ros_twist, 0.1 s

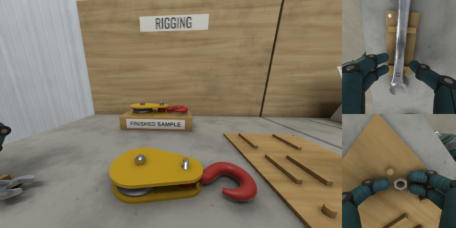R 342 -331 -1, 0 -1 -100, -75 66 -1, 29, tips 0 -23 130, 12 23 130, -12 23 130. L 334 356 46, 0 0 -100, 100 1 0, 34, tips 0 26 145, 12 -25 147, -12 -25 146. Base. Head 4 14. Camera 201 6 174, 97 7 -24, 7 -100 0

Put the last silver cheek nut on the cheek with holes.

right_twist: {linear: {x: 0.000, y: 0.000, z: -0.005}, angular: {x: 0.00, y: 0.00, z: 0.00}}
right_gripper: {position: 0.019}
right_thumb: {thumb_x: 0.000, thumb_y: 0.000, thumb_z: 0.000}
right_index: {index_x: 0.000, index_y: 0.000, index_z: 0.000}
right_middle: {middle_x: 0.000, middle_y: 0.000, middle_z: 0.000}
left_twist: {linear: {x: 0.000, y: 0.000, z: 0.000}, angular: {x: 0.00, y: 0.00, z: 0.00}}
left_gripper: {position: 0.034}
left_thumb: {thumb_x: 0.000, thumb_y: 0.000, thumb_z: 0.000}
left_index: {index_x: 0.000, index_y: 0.000, index_z: 0.000}
left_middle: {middle_x: 0.000, middle_y: 0.000, middle_z: 0.000}
cmd_vel: {linear: {x: 0.000, y: 0.000}, angular: {z: 0.00}}
head: {pan: 0.00, tilt: 0.00}
